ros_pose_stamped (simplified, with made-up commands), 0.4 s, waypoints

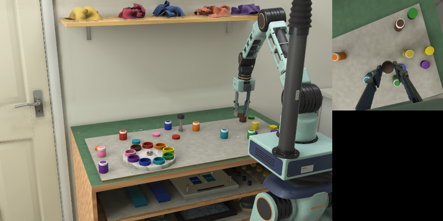R 574 -95 983, 7 0 -100, -9 -100 0, 39. Base. Camera -1017 913 1607, 89 -33 -32, -35 -94 0
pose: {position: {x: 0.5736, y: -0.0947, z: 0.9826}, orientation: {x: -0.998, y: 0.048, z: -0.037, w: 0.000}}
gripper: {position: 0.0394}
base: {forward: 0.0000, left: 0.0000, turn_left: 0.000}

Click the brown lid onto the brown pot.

pose: {position: {x: 0.6977, y: -0.1852, z: 0.9679}, orientation: {x: -0.998, y: 0.047, z: -0.041, w: -0.001}}
gripper: {position: 0.0257}
base: {forward: -0.0002, left: -0.0001, turn_left: 0.000}
